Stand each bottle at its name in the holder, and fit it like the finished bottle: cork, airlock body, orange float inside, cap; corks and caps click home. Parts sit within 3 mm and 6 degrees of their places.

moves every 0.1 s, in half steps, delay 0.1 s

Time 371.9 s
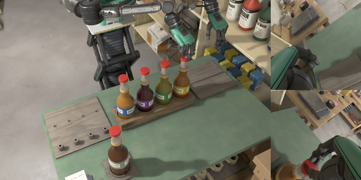C547 R547690485501600500569499428012t515533624i524560626m507560625r490540566l479539559e446652512 L587700520500600500452500588053t515487624i524420626m507419625r490460566l478460559e580658626

R492488496
R475480489500504502500
R453478481500508500500
R428486468500514500500i500500499
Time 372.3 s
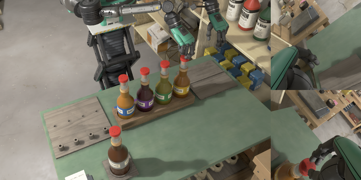C547 R544688483500600500568500427013t515532624i524560626m507561625r490540566l479539559e442651510 L587701519499600500452500588053t515487624i524420626m507419625r490460566l478460559e580658626

R416494461500516500500
R420502462500516500500
R434506468500512500500
R457508480
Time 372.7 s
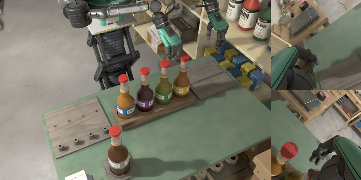C547 R529687476501600500560499420013t515532624i524560625m507561625r490540566l479539559e428652504 L587701519500600500452500588053t515487624i524420626m507419625r490460566l478460559e580658626

R476506491
R492504498500500502500
R496500500
hold
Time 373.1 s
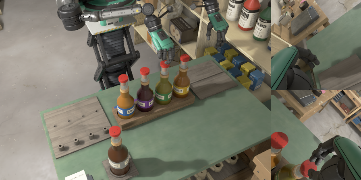C547 R524688474500600500559500419013t515532624i524560625m507561625r490540566l479539559e425652503 L587701519500600500452500588053t515487624i524420626m507419625r490460566l478460559e580658626

hold
hold
R500504500
R500508500
R500516500
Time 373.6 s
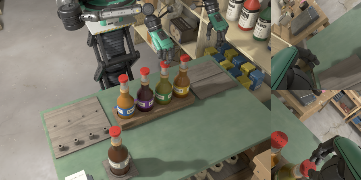C547 R524688474500600500559500419013t515532624i524560625m507561625r490540566l479539559e425652503 L587701519500600500452500588053t515487624i524420626m507419625r490460566l478460559e580658626

R500518500
R498522500
R498526500t500501500
R498530500m499500500
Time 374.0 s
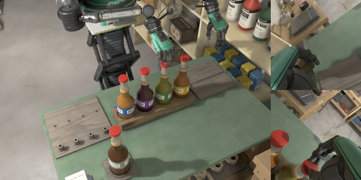C547 R524690474501600499559499419013t515533624i524560625m507561625r490540566l479539559e425654503 L587700520500600500452500588053t515487624i524420626m507419625r490460566l478460559e580658626

R498534498
Rt501507498i500497499m499496499r500500499l500500499
Rt501513496i499494498m500494498r500500497l501500497
R500528498t502517494i499491497m500492496
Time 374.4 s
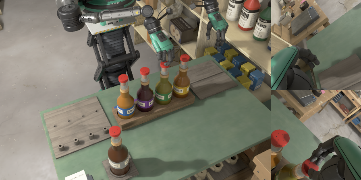C547 R524690475501600499559499419012t515534624i524561625m506559624r490540565l478539559e425654503 L587700520500600500452500588053t515487624i524420626m507419625r490460566l478460559e580658626

R500522496i499492498m500495498r500500497l501501497
R502512494t501510497i499497499r500500497l501501497
R500500494t501504499i500501501
R498490494t500502500i500502501m500501501r500500497l500500498
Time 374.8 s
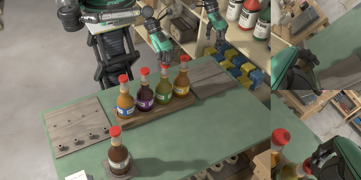C547 R524691475500600500559500419000t516544620i522553622m506554622r490540562l479540555e425654503 L587701520500600500452500588053t515487624i524420626m507419625r490460566l478460559e580658626

R492480494t500499501i501503502m500502501r500501497l500500498
R475476487500504500500t499489504i501506502m500507503r500500502l500499505
R455478480500508500500l500499506e466488492
R432486466500516500500e448490489
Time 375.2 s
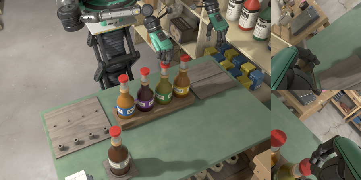C547 R521688473500600500557500418004t515539623i523558625m506558624r490540561l479539556e421652502 L587701519500600500452500588053t515487624i524420626m507419625r490460566l478460559e580658626

R420494460500520500500r500500502e436492491
R422502460500518500500r500500502
R436504469500514500500r500500502
R457512480r500500502
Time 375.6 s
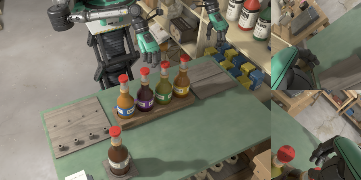C547 R508686466500600500548499412012t515533625i524560625m506561625r490540564l478539559e412651501 L587700519500600500452500588053t515487624i524420626m507419625r490460566l478460559e580657626

R477506489r500500502
R492504496
hold
hold
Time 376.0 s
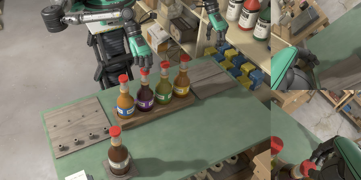C547 R502688463500600500545500411012t515533625i524560625m506561625r490540566l479539559e407653501 L587701519500600500452500588053t515487624i524420626m507419625r490460566l478460559e580657626

hold
R500504500
R500508500
R500516500
R500518500
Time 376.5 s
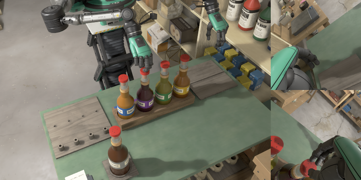C547 R502689463500600500545500411012t515533625i524560625m506561625r490540566l479539559e407653501 L587701519500600500452500588053t515487624i524420626m507419625r490460566l478460559e580657626

R500522502
R498526502
R500530500m501500500
R500534500t501499500
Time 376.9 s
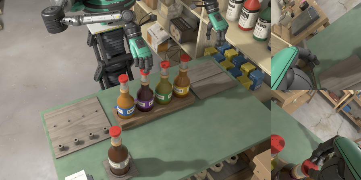C547 R502690464501600499545499411012t515534624i524561625m506561625r490540566l479539559e406654501 L587700520500600500452500588053t515487624i524420626m507419625r490460566l478460559e580657626

hold
hold
R500528496t502498501i500501501
R500524496t502497501m500501501
